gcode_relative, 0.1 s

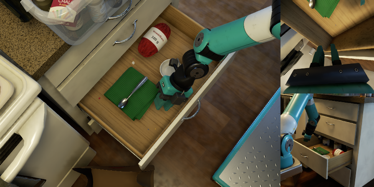R 623 259 168, 12 60 -79, -62 -57 -53, 22. Camera 457 502 1171, 23 -21 -95, -76 -65 -4

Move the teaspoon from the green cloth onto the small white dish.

G91 G1 X24.7 Y3.0 Z-10.5 A2.6 B7.1 C-6.0 S21.6
